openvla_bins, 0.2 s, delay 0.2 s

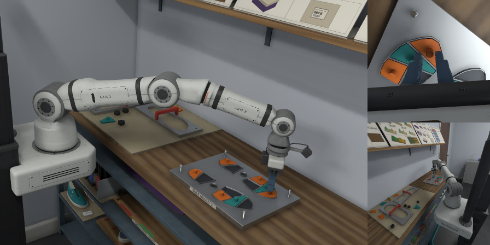R 282 204 1335, -9 91 41, -23 38 -90, 20. Base. Camera 763, 9 -91 -41

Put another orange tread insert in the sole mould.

112 102 159 128 120 124 66 128 128 128
